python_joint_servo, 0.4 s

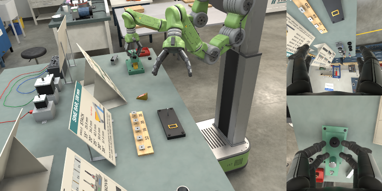R joints 1 5 70 40 116 152 114, 560 -209 129, 0 0 -100, 100 1 0, 38, tips 19 -28 146, 18 26 146, -18 21 145, -18 -22 145. L joints 14 9 51 87 88 149 55, 535 436 285, 30 57 -77, -88 47 0, 126, tips 18 74 147, 18 -74 147, -18 -74 147, -18 74 147. Torso joints 760. Base. Camera 851 1255 737, -18 -82 -54, -96 27 -8
right.servo_j([0.022, 0.084, 1.216, 0.697, 2.021, 2.661, 1.995])
right.gripper.move(0.038)
right.move_thumb(0.019, -0.028, 0.146)
right.move_index(0.018, 0.026, 0.146)
right.move_middle(-0.018, 0.021, 0.145)
right.move_ring(-0.018, -0.022, 0.145)
left.servo_j([0.249, 0.148, 0.887, 1.518, 1.531, 2.606, 0.968])
left.gripper.move(0.126)
left.move_thumb(0.018, 0.074, 0.147)
left.move_index(0.018, -0.074, 0.147)
left.move_middle(-0.018, -0.074, 0.147)
left.move_ring(-0.018, 0.074, 0.147)
torso.move(0.760)
base.move(0.000, 0.000, 0.000)

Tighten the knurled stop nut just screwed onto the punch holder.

right.servo_j([0.008, 0.131, 1.286, 0.516, 2.144, 2.509, 1.240])
right.gripper.move(0.036)
right.move_thumb(0.019, -0.026, 0.147)
right.move_middle(-0.018, 0.025, 0.146)
right.move_ring(-0.018, -0.026, 0.147)
left.servo_j([0.250, 0.148, 0.888, 1.518, 1.531, 2.607, 0.967])
